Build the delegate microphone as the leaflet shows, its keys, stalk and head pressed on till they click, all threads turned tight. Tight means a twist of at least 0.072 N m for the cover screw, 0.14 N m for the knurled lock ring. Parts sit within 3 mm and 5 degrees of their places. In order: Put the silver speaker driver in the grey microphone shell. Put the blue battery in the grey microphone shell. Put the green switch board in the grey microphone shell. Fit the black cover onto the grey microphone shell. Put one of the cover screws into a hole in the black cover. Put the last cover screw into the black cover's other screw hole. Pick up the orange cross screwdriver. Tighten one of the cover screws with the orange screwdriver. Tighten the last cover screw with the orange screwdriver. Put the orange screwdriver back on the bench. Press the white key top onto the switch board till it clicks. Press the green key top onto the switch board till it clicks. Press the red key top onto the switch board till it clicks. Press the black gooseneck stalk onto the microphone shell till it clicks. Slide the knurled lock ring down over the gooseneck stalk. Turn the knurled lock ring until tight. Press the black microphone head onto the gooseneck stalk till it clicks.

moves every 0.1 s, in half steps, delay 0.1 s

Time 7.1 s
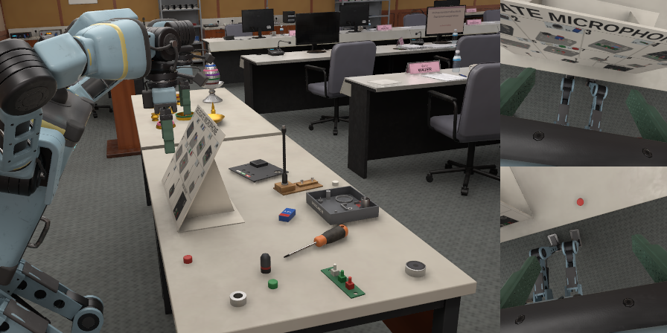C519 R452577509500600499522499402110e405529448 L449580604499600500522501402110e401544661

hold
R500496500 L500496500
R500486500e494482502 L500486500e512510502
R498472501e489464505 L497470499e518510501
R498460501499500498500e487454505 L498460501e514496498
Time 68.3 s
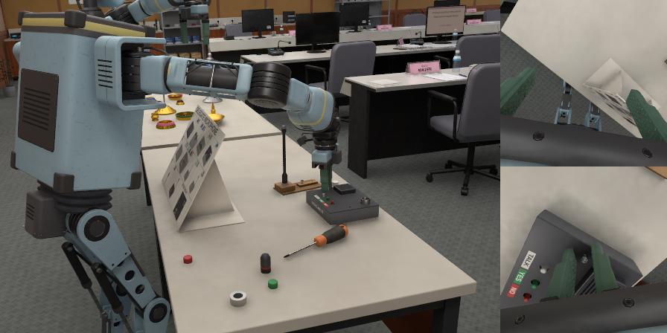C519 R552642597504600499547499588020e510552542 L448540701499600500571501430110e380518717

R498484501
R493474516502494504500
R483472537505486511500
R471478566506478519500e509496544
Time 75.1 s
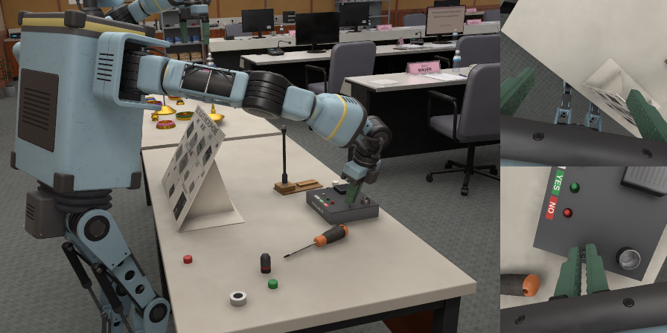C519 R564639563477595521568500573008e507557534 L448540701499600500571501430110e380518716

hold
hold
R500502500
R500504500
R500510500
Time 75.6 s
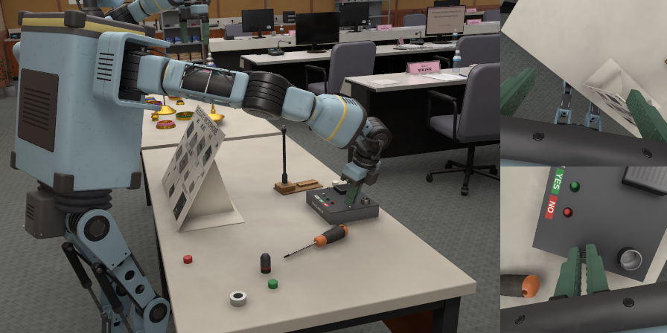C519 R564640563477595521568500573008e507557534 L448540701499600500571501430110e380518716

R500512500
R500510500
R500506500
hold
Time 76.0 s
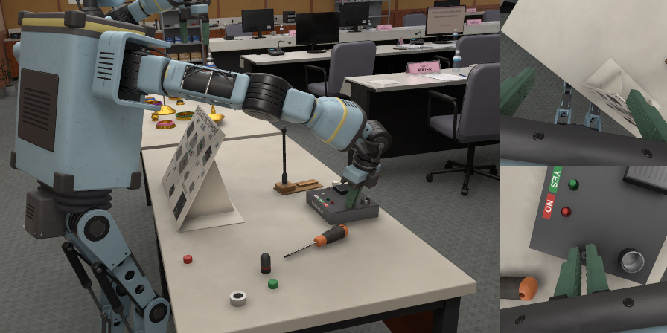C519 R564641563477595521569500573008e507558535 L448540701499600500571501430110e380518717

hold
hold
R500504500499500498512
hold
R500502500500500500500
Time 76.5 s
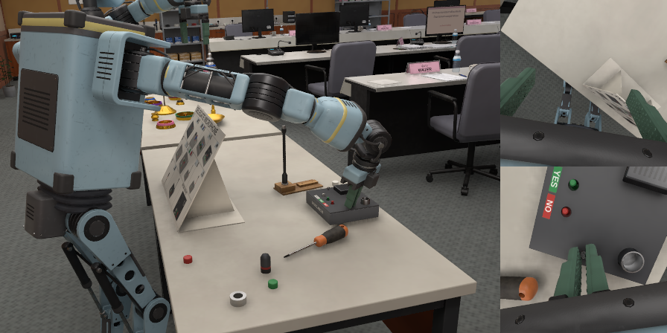C519 R564642563478595521569500573013e507558535 L448540701499600500571501430110e380518716

hold
R498494501
R496482502
R488468507500504500500
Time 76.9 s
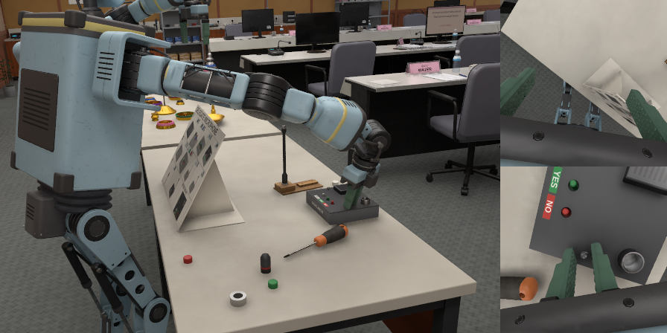C519 R563641564478595521569500573020e507558535 L448540701499600500571501430110e380518717

R468456517497510499500
R451450528497516497500
R435454537496520495500
R426460541496522495500
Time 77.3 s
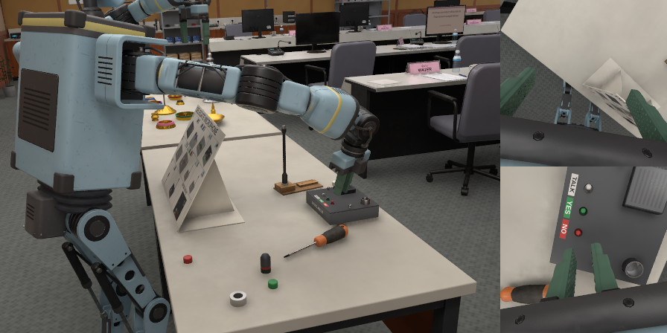C519 R556631568481596520575500567020e504551524 L448540701499600500571501430110e380518716

R416458547497524497500
R407454553495526498500
R400450556492528497500
R398450556492530497500
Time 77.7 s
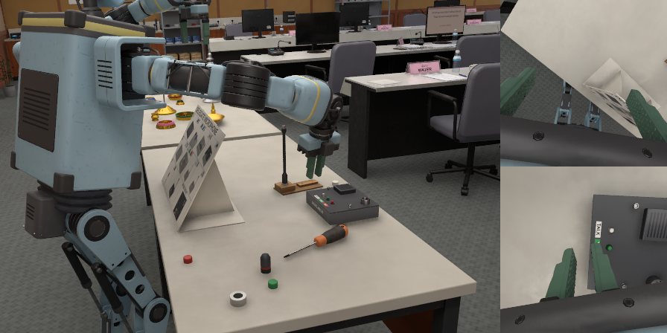C519 R537622578489598519586500552020e497547511 L448540701499600500571501430110e380518716

R401454559493530499500
R405458564491530499500
R415468578491530499500
R427482592491530499500e547492569
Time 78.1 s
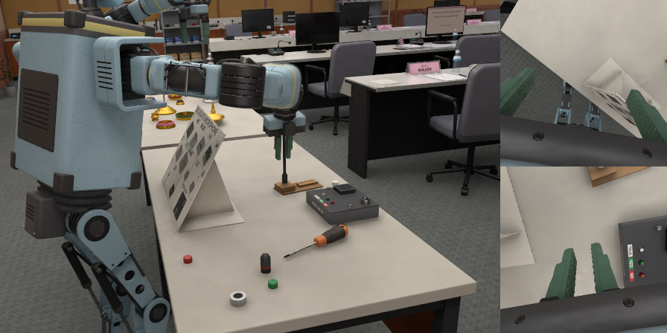C519 R517612590496599514595499531020e495546509 L448540701499600500571501430110e380518716

R438494603491530499500
R447498608491530499500
R445502609490530502500
R445502609490530502500e540494637
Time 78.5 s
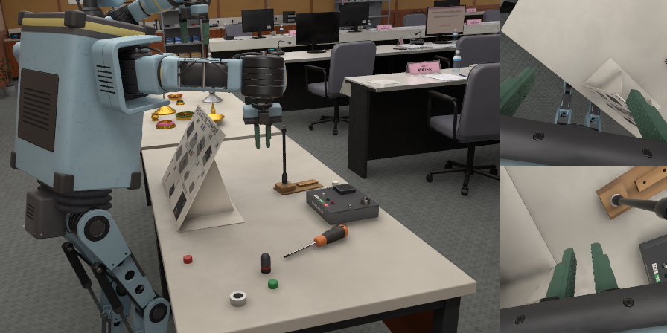C519 R504611613500600508599500510020e506545528 L448540701499600500571501430110e380518716

R444502607492528501500e527494636
R448500605491528499500e514496635
R457500584494524500500e503500609
R469500558496516502500
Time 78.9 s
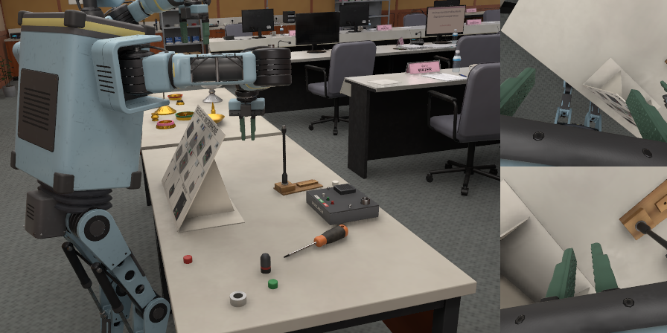C519 R492611635501600501599500489020e512544558 L448540701499600500571501430110e380518716

R485502528498508501500
R496500510
hold
hold
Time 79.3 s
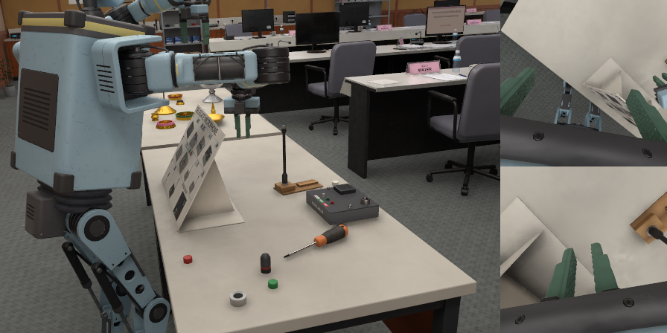C519 R489611641500600500599500484020e512544568 L448540701499600500571501430110e380518716

hold
B500499498
B500496494
B500492488
B500487481
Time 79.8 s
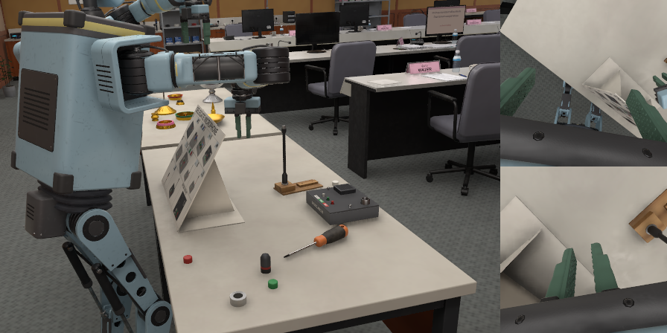C519 R490611639500600500599500483020e512544567 L449540700499600500570500429110e381518716

R503500497 B500483475
B499479470
B499476465
B499473460
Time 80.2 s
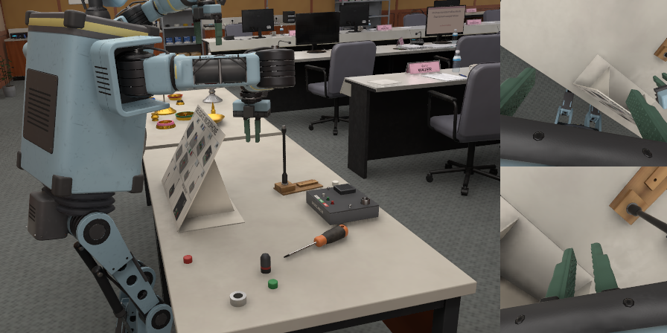C519 R499611624500600500597500475020e514544552 L463540688499600500564500423110e394518711

B499471455
B499468452
B499466449
B498464446
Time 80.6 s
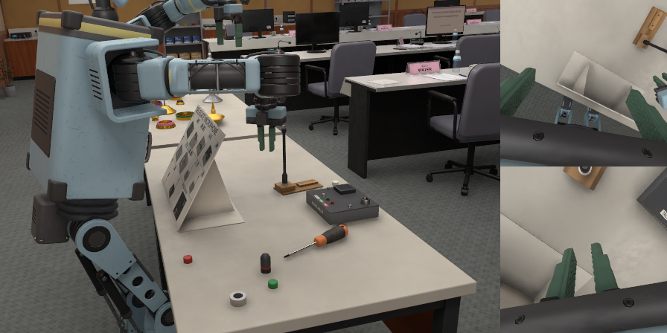C519 R509611598500600500593500462020e515544526 L482540666499600500553501415110e417518699

B498462443
B498461443
B498461442
B498462442
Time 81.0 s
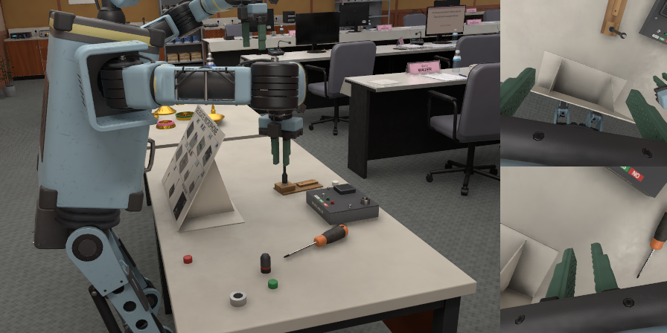C519 R518611564500600500585500447020e512544492 L503540635499600500538501408110e443518679

B498463443
B498463445
B499464447
B499467450
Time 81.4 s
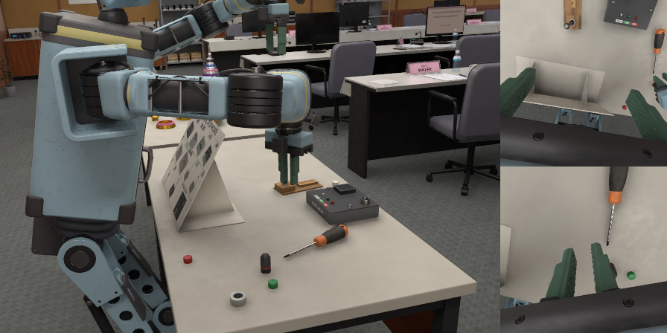C519 R520611529500600500575500434020e502544459 L518540602499600500522501402110e466518654

B499469453
B499471457
B499474462
B499478467
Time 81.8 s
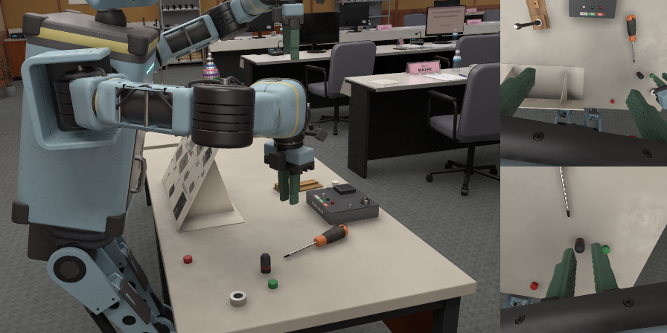C519 R518611500500600500565500424020e490544433 L526540573499600501509501400110e483518631

B499482472
B500485477
B500489483
B500493490
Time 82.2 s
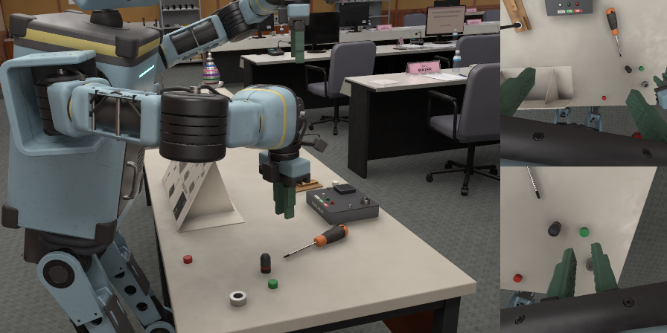C519 R515611484500600500559500419020e480544418 L528540556499600501501501400110e490518616

hold
hold
hold
hold
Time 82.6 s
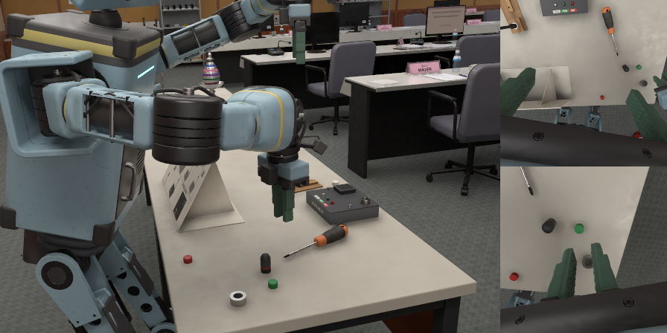C519 R514611482500600500558500418020e478544415 L528540554499600501500501400110e492518613

hold
hold
hold
hold
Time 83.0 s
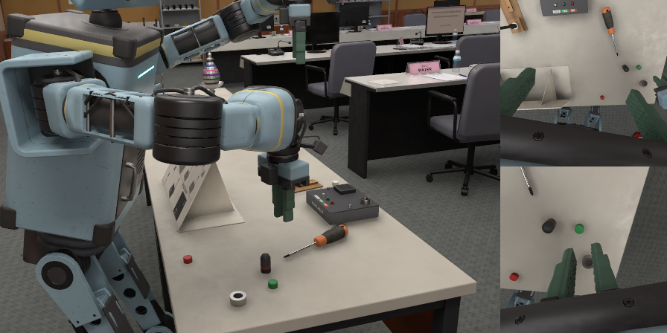C519 R514611482500600500558500418020e479544415 L528540554499600501500501400110e492518613

R509508516500500500531
R521518535
R534532562
R546542581
